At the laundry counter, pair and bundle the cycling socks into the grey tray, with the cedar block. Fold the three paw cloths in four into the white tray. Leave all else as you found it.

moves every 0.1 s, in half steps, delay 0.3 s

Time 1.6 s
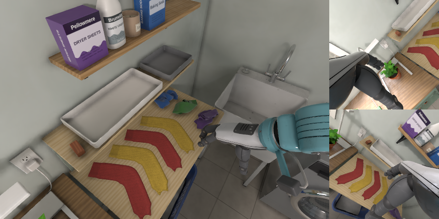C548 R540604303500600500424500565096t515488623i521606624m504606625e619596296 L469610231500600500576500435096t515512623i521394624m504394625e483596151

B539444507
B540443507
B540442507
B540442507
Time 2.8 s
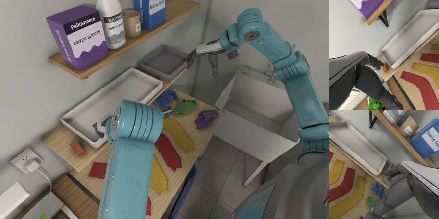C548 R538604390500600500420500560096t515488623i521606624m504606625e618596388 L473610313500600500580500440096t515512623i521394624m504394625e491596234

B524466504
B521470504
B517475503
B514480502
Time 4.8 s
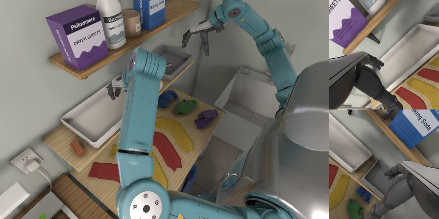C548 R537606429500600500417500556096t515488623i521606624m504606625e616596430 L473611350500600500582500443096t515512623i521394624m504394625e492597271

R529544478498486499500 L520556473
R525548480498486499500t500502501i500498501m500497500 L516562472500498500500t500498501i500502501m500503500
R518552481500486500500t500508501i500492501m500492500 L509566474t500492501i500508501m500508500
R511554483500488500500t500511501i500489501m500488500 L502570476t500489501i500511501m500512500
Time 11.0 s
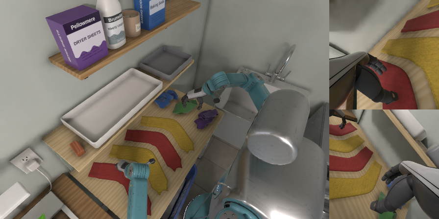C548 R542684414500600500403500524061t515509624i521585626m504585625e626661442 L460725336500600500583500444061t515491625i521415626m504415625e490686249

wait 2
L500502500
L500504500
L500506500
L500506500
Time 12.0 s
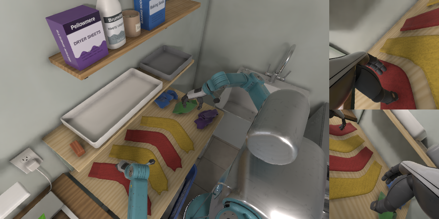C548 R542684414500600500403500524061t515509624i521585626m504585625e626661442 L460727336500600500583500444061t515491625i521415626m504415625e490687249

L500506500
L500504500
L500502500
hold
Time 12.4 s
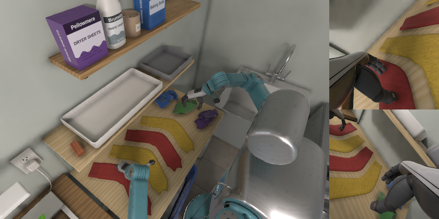C548 R542684414500600500403500524061t515509624i521585626m504585625e626661442 L460728336500600500583500444061t515491625i521415626m504415625e490688249

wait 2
L500502500
L500506500
L500506500
L500506500
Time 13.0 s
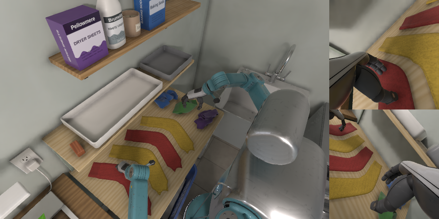C548 R542684414500600500403500524061t515509624i521585626m504585625e626661442 L460729336500600500583500444061t515491625i521415626m504415625e490688249

L500506500
L500506500
L500506500
L500506500
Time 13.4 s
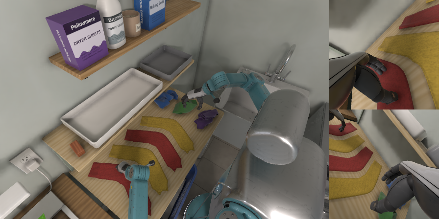C548 R542684414500600500403500524061t515509624i521585626m504585625e626661442 L460730336500600500583500444061t515491625i521415626m504415625e491688249

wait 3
Lt500497500i500502500m500502500
Lt500493500i500504500
Lt501485499i500509500m500505500
Lt501479497i500513498m500507499
Lt502479497i500514498m500509499
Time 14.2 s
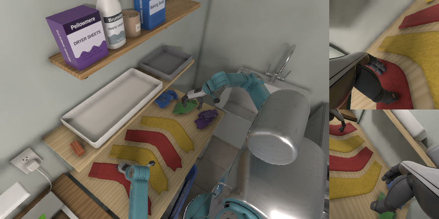C548 R542684414500600500403500524061t515509624i521585626m504585625e626661442 L460731336499600500583501444060t515491625i521416626m504416625e491689249

Lt501488498m500509499
L501504498t500496500m500505500
L501504498t499505501i500499500m500501500
Lt499512502i500493501m500496501
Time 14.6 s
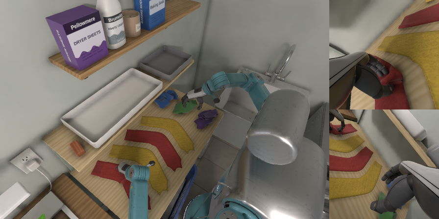C548 R542684414500600500403500524061t515509624i521585626m504585625e626661442 L460731336499600500583501444028t516470622i521430624m504424624e491689249

Lt499515502i500491501m500495501
Lt499514502i500491502m500495502
Lt500511501i500493501m500496501
Lt500509501m500497501
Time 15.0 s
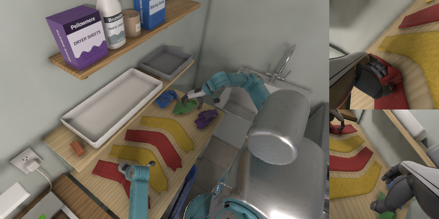C548 R542684414500600500403500524061t515509624i521585626m504585625e626661442 L460731336499600501583501444032t515474623i521428624m504426624e491689249

hold
Lt500499500i500499500m500499500
Lt501490499i500505500m500502500
Lt501482497i500510499m500505499
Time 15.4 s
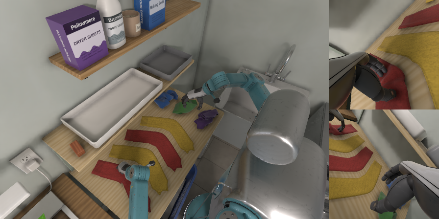C548 R542684414500600500403500524061t515509624i521585626m504585625e626661442 L460731336499600501583501444049t515486625i521421625m504422625e491689249

Lt502474494i500515497m500508498
Lt502475493i500516496m500510497
Lt501486496i500511498m500508499
Lt500499501i500503501m500504501
L500504500t499506503i500499501
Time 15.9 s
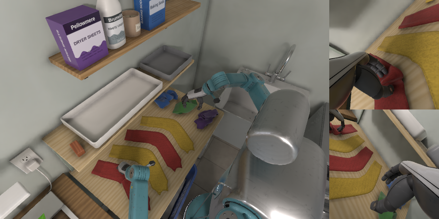C548 R542684414500600500403500524061t515509624i521585626m504585625e626661442 L460731336499600501583501444027t516470622i521430624m504427624e491689249

Lt499507503i500498501m500501501
Lt499506503i500497501
Lm500500501
Lt500506501i500496501m500499501
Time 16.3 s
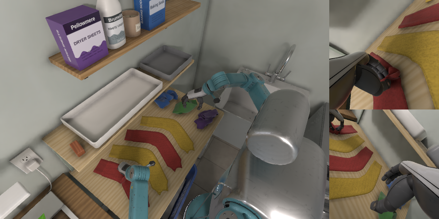C548 R542684414500600500403500524061t515509624i521585626m504585625e626661442 L460731336499600501583501444009t516460620i521439623m504434624e491689249

Lt500510501i500494501m500496501
Lt500511502i500493502m500495501
Lt500510502i500493502
Lt500509501m500496501
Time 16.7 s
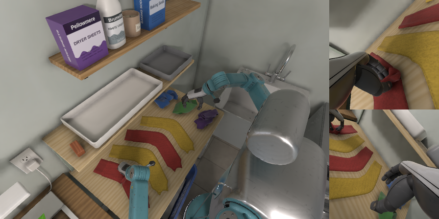C548 R542684414500600500403500524061t515509624i521585626m504585625e626661442 L460731336499600501583501444014t515465623i521437624m504435624e491689249

Lt500503501i500499501m500500501
L500508497m500499501
Lt500496500i500502500m500501500
L500506497t501491498i500505498m500502499
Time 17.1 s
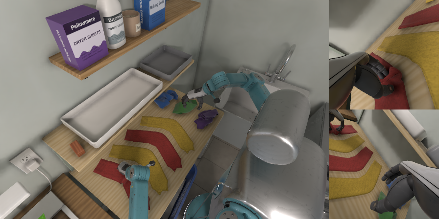C548 R542684414500600500403500524061t515509624i521585626m504585625e626661442 L460731336499600501583501444028t515474624i521432625m504430625e491689249

Lt501485497i500509498m500504499
Lt502481494i500512496m500506498
L500506500t502479493i500513496m500508498
Lt502481492i499513495m500508498
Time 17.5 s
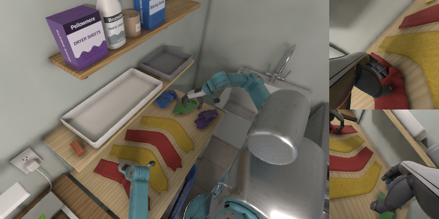C548 R542684414500600500403500524061t515509624i521585626m504585625e626661442 L460731336500600501583501444022t516470623i521435624m504432625e491689249

Lt501486494i499511496
L500504500t501488495i499510497
L500506500t501491497i500508498m500502500
Lt500495499i500506499m500501501
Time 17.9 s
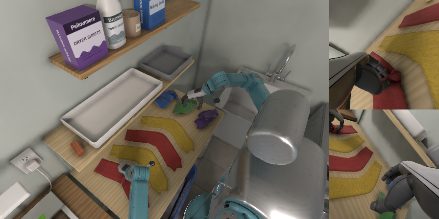C548 R542684414500600500403500524061t515509624i521585626m504585625e626661442 L460731336500600500583501444003t517458621i521442623m504439623e491689249

hold
Lt500495499
Lt501490496i500509497m500503499
L501506498t501484494i500512496m500505499
Lt502478490i500516494m500507498
Lt503474487i499519492m501508497
L500506500t503473486i498520491m501508496
Li498521491m500508496
Lt502473486
Lt502472485m500508496
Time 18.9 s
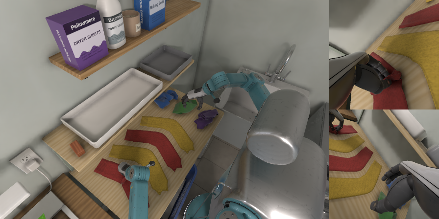C548 R542684414500600500403500524061t515509624i521585626m504585625e626661442 L460731336499600501583501444001t517458622i521442624m504443624e491689249

L501506498i498522490
Lm501508497
hold
Lt502471485
L500506500m500508496
Li498523490m500509496
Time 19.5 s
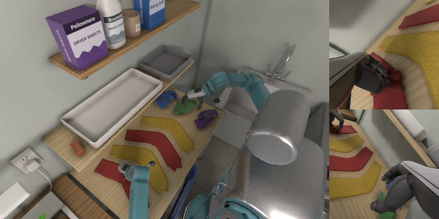C548 R542684414500600500403500524061t515509624i521585626m504585625e626661442 L460731336499600501583501444000t517459622i522443625m504444624e491689249

hold
Lt503470485i498523489
L500506497t503470484i499523489
L500500500500500500500
L501500498t503469484i498524489
L503496497498500499500
L502488494m501509496
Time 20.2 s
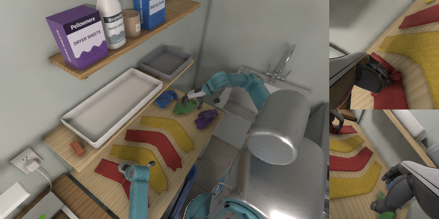C548 R542684414500600500403500524061t515509624i521585626m504585625e626661442 L460731336499600501583501444000t517459623i521443625m503444624e491689249

L504476495
L504466495t503469483i498525488m501510495
L505462494
L506456492
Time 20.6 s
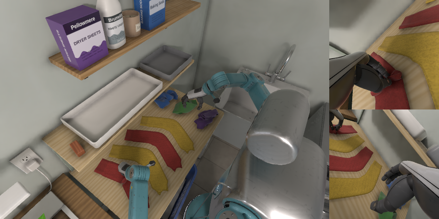C548 R542684414500600500403500524061t515509624i521585626m504585625e626661442 L461729335500600500583500444000t517458623i521443626m504445624e491688249

L508452491i497525488
L509450492498500499500
L509450492
L512448492
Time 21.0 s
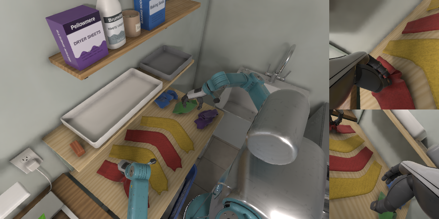C548 R542684414500600500403500524061t515509624i521585626m504585625e626661442 L462720334500600500583500444000t518458623i523443626m504445624e490685248

L516446490
L519444490
L522442490
L523440491
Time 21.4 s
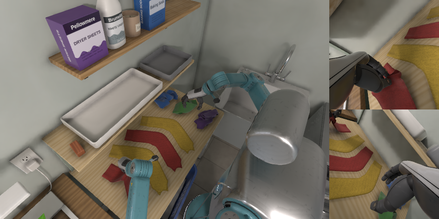C548 R542684414500600500403500524061t515509624i521585626m504585625e626661442 L464709332500600500583500444000t517458623i521443626m504445624e488681248

L525440489e489470507
L525438489
L525438489
L526440491e489464509
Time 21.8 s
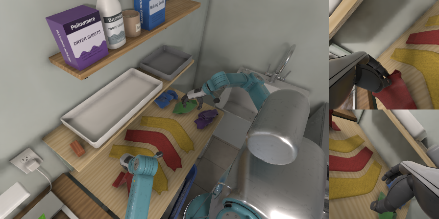C548 R542684414500600500403500524061t515509624i521585626m504585625e626661442 L469696330500600500583500444000t517458623i521443626m504445624e486677248

L528442492e489450507
L532448496e491448508
L534456503e491452513
L538464511e492456522
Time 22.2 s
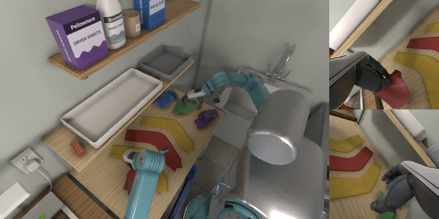C548 R542684414500600500403500524061t515509624i521585626m504585625e626661442 L475683328500600500583500444000t517458623i521443626m504445624e484670250

L541474519e492458528
L548482527e493456533
L551490533e495454540
L553496537e496454544
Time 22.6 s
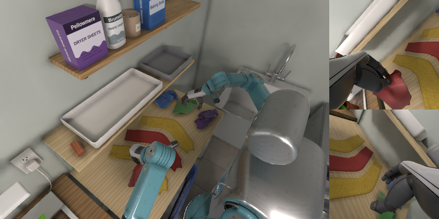C548 R542684414500600500403500524061t515509624i521585626m504585625e626661442 L483674329500600500583500444000t517458623i521443626m504445624e482659252

L556500539e500450547
L556500539e504444548
L556500539e508444552
L554500541e511444552
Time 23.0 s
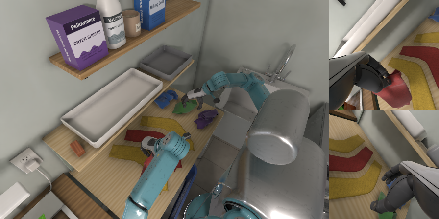C548 R542684414500600500403500524061t515509624i521585626m504585625e626661442 L494672336500600499583500444000t517458623i521443626m504445624e481650261

Re503498500 L553500540e517444551
L550500534e521448549
L545500530e519460545
L536498525e514476539
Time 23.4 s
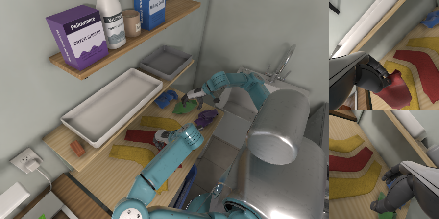C548 R542684414500600500403500524061t515509624i521585626m504585625e626661441 L506672345500600499583500444000t517458623i521443626m504445624e482638272

L527498520e511488533
L518500513e507494522
L511500509
L505500504
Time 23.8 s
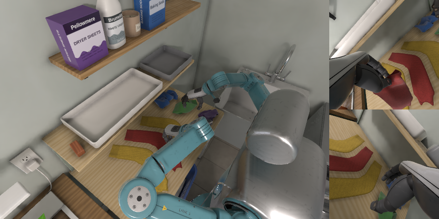C548 R542684414500600500403500524061t515509624i521585626m504585625e626661442 L515672351500600500583500444000t517458623i521443626m504445624e486629282

hold
hold
hold
hold
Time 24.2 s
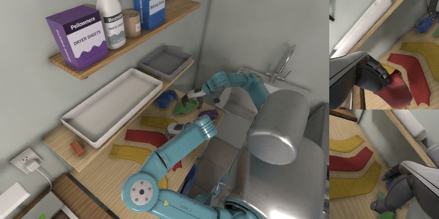C548 R542684414500600500403500524061t515509624i521585626m504585625e626661442 L517672352500600500583500444000t517458623i521443626m504445624e487628285

hold
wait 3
L506504500
L513508500500504500500
L520514501500508500500
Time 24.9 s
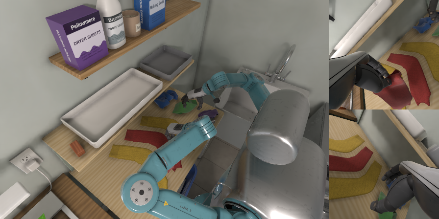C548 R542684414500600500403500524061t515509624i521585626m504585625e626661442 L517672352500600500583500444000t517458623i521443626m504445624e487628285

L527520502500512500500
L530528505500514500500
L529532509500514500500
L517534514500512500500
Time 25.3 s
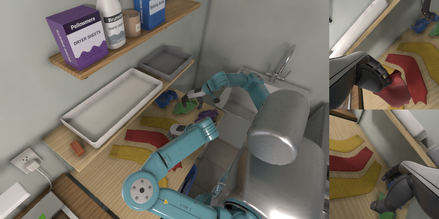C548 R542684414500600500403500524061t515509624i521585626m504585625e626661442 L520674353500600500581500441000t517458623i521443626m504445624e487628286

L503536518500508500500
L488538524500506500500
L478538529500504500500
L474538530
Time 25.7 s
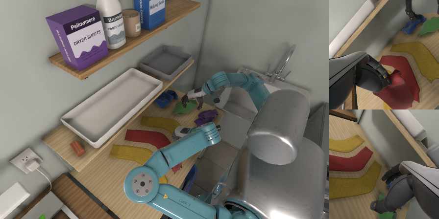C548 R542684414500600500403500524061t515509624i521585626m504585625e626661442 L525681355500600500575500434000t517458623i521443626m504445624e488632290

L475538529503502500500
L475538529
L474536530500502500500e499518507
L476536532
